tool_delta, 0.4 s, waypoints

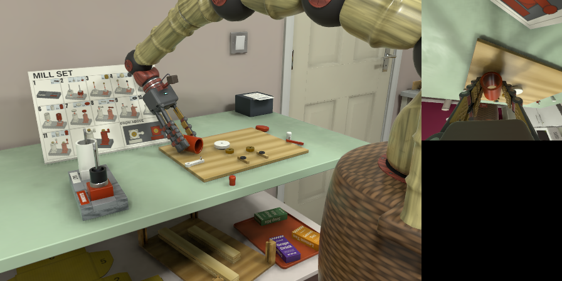R -76 349 996, 52 78 -35, 55 0 83, 47. Camera 1253, -1 33 94, 100 2 0

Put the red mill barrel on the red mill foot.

R449480438516514455495
